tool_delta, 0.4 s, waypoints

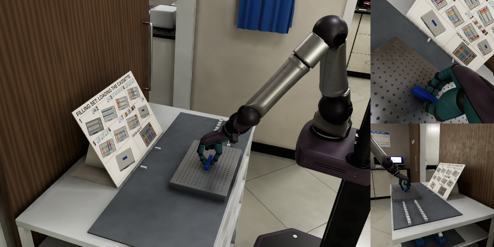R 123 728 1048, -1 100 3, -95 -2 30, 14, tips 15 33 124, 24 61 125, 7 61 126, -10 43 56, -22 42 51. Base. Camera 1646, 2 48 88, 100 -5 0

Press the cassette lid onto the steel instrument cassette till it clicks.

R497498451500500500547t500476500i499523500m500524499r500498505l500498505 B500500500
